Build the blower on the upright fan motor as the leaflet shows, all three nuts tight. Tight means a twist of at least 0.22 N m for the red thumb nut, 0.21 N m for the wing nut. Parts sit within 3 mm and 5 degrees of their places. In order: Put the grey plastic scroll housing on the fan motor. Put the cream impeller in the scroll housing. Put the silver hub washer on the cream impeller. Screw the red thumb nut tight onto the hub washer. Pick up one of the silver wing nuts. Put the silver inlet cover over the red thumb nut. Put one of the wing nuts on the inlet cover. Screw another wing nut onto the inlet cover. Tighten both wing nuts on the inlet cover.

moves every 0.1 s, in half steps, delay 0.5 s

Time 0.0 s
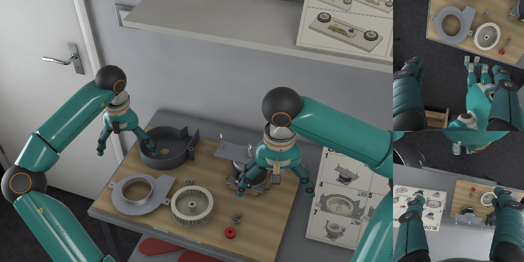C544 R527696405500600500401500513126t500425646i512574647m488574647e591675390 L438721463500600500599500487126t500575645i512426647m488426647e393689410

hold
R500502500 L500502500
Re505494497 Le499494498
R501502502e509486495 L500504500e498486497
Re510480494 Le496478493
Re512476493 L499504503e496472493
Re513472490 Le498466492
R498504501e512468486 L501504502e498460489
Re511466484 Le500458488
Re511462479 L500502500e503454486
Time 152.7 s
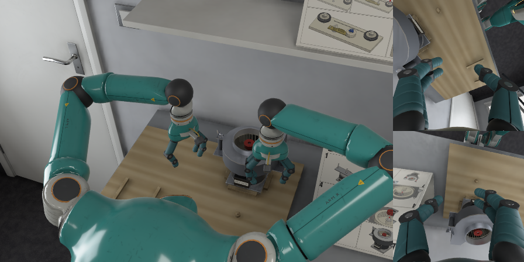C544 R532743453500600499401500517060t500461646i512538647m488538647e584677400 L476743476500600500419500441060t500539646i512462647m488462647e405696496

done
